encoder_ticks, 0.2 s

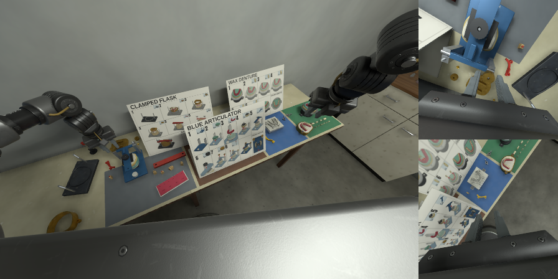R joints 131 61 -126 128 -78 -5 -4, 464 -434 342, 32 -14 -94, -40 -91 0, 26. L joints 76 52 -92 80 -76 -6 149, 528 450 118, 0 0 -100, -53 85 0, 34. Torso joints 890. Base. Camera 121 -6 725, 56 -5 -83, -9 -100 0
3541,2747,611,3504,1165,1989,2001,26,2917,2635,997,2953,1185,1981,3745,34,890,0,0,2048

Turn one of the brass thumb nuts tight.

3541,2747,610,3504,1165,1989,2001,26,2917,2637,998,2956,1185,1980,3746,20,890,0,0,2048
